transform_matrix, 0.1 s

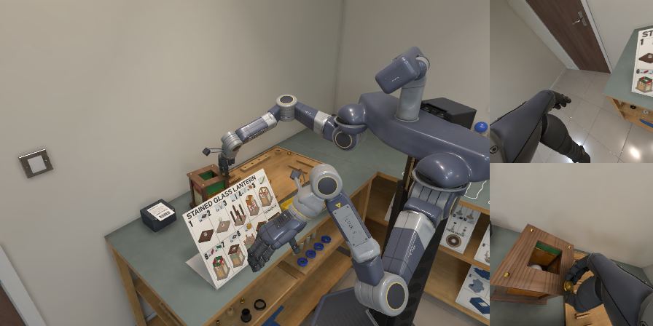R 530 -468 209, 0 0 -100, 4 -100 0, 16, tips 13 30 124, 24 62 125, 6 62 125, -10 43 56, -22 42 51. L 535 210 362, 0 0 -100, -100 0 0, 96, tips 15 12 123, 21 -106 124, 4 -106 125, -13 -107 122, -28 -104 102. Base. Camera 733 759 963, -20 -84 -49, -96 26 -4
right matrix: 0.999 0.039 0.000 0.530 0.039 -0.999 0.002 -0.468 0.000 -0.002 -1.000 0.209; gripper: 0.016; thumb: 0.013 0.030 0.124; index: 0.024 0.062 0.125; middle: 0.006 0.062 0.125; ring: -0.010 0.043 0.056; little: -0.022 0.042 0.051
left matrix: 0.000 -1.000 -0.002 0.535 -1.000 0.000 0.000 0.210 0.000 0.002 -1.000 0.362; gripper: 0.096; thumb: 0.015 0.012 0.123; index: 0.021 -0.106 0.124; middle: 0.004 -0.106 0.125; ring: -0.013 -0.107 0.122; little: -0.028 -0.104 0.102
base: 0.000 0.000 0.000

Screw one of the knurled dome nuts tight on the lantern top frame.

right matrix: 1.000 -0.003 -0.001 0.530 -0.003 -1.000 0.002 -0.468 -0.001 -0.002 -1.000 0.209; gripper: 0.002; thumb: 0.022 0.051 0.117; index: 0.022 0.053 0.122; middle: 0.006 0.052 0.120; little: -0.021 0.041 0.051
left matrix: 0.000 -1.000 -0.002 0.535 -1.000 0.000 0.001 0.210 -0.001 0.002 -1.000 0.362
